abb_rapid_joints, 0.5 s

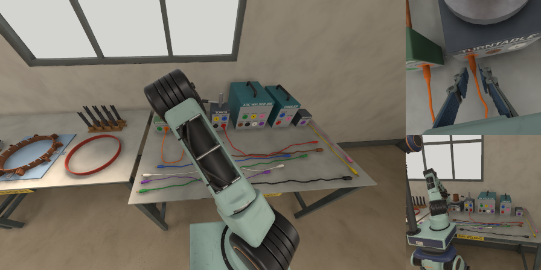R joints -39 50 -25 89 24 22 3, 665 218 858, 43 2 -90, 5 -100 0, 26. Torso joints 344. Base. Head -4 46. Camera 1 130 1481, 69 -5 -72, -7 -100 0
MoveAbsJ [-39.3,50.0,-25.0,88.5,24.3,21.7,2.7], vmax, fine, tool0;
g_MoveTo 26.4;
Set_torso [343.8];
Set_base [0.0,0.0,0.0];
Set_head [-4.0,46.0];

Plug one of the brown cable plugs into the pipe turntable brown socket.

MoveAbsJ [-13.7,34.2,0.1,108.9,29.2,14.8,-43.8], vmax, fine, tool0;
Set_base [-0.1,0.0,0.0];
Set_head [-3.9,45.9];
